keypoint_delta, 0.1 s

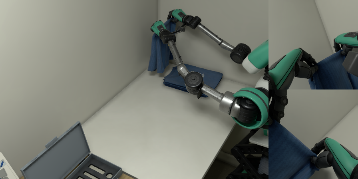R 208 864 2041, -35 63 69, -51 -75 43, 0, tips 11 43 122, 22 57 125, 4 60 127, -13 52 122, -28 53 109. L 126 864 1901, -5 60 80, 42 74 -53, 0, tips 20 -44 123, 21 -59 127, 4 -55 125, -12 -50 119, -28 -51 109. Base. Camera 1255, -2 57 82, 100 4 0

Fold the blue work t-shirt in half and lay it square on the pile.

R497521505498496502503502498t509532482i497480490m501486493r500499499l500501500 L496520504500499501500499501t501468481i498525489m500511494r500500500 B500500500
